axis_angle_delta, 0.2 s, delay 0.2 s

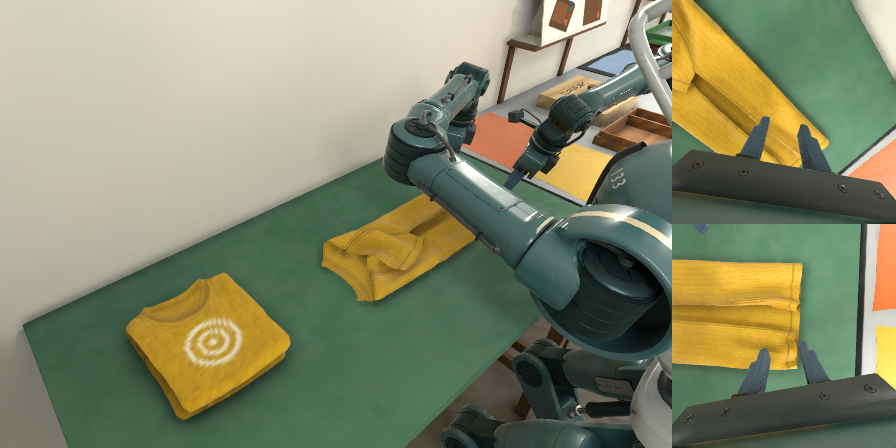R 384 -175 66, 38 3 -92, 26 -96 7, 40. L 502 -62 105, 18 0 -98, 55 -83 10, 40. Base. Camera -35 699 638, 61 -50 -62, -65 -76 -1

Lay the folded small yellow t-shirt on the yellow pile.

right position: -0.8 0.0 -0.4; rotation: 0.30 -0.16 -0.94 9.7
left position: 0.6 -4.2 -1.4; rotation: 0.16 0.00 -0.99 12.5
base: 0.0 0.0 0.0
